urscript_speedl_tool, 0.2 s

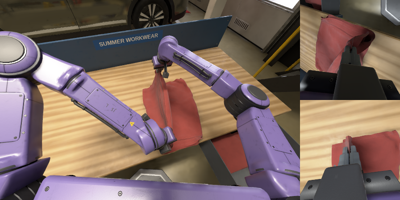R 51 466 551, -12 90 42, 96 0 28, 6. L 77 511 155, 39 90 21, -86 44 -27, 4. Base. Head 3 54. Camera 1471, 0 81 58, 100 0 0

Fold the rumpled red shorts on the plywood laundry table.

speedl(in_tool([0.011, -0.054, 0.008, 0.02, 0.01, -0.07]), a=5) # right
rq_move(243) # right
speedl(in_tool([-0.011, 0.020, -0.008, 0.00, -0.03, -0.07]), a=5) # left
rq_move(240) # left
set_base([0.007, 0.000, -0.05])
set_head([0.00, 0.00])
